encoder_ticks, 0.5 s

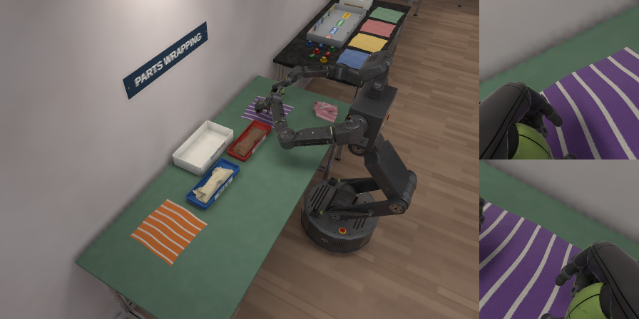R joints 72 34 -70 86 59 -61 51, 611 -98 54, -3 29 -96, 100 10 0, 23, tips 15 20 124, 15 73 125, 6 44 74, -10 40 66, -21 39 59. L joints 72 26 -71 83 50 -66 62, 617 54 51, 0 -28 -96, -100 -1 1, 23, tips 15 -21 124, 15 -73 125, 6 -44 74, -10 -41 66, -22 -40 60. Torso joints 342. Base. Camera -159 1555 1407, 37 -58 -73, -85 -53 -1
2868,2434,1252,3023,2717,1351,2629,23,15,20,124,15,73,125,6,44,74,-10,40,66,-21,39,59,2871,2347,1242,2998,2619,1299,2756,23,15,-21,124,15,-73,125,6,-44,74,-10,-41,66,-22,-40,60,342,0,0,2048

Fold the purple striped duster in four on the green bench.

2851,2404,1243,2991,2666,1368,2673,23,15,20,124,15,72,125,6,44,74,-10,39,66,-21,39,59,2859,2352,1226,2994,2602,1321,2785,23,15,-21,124,15,-73,125,6,-44,75,-10,-41,66,-21,-40,60,342,0,0,2048
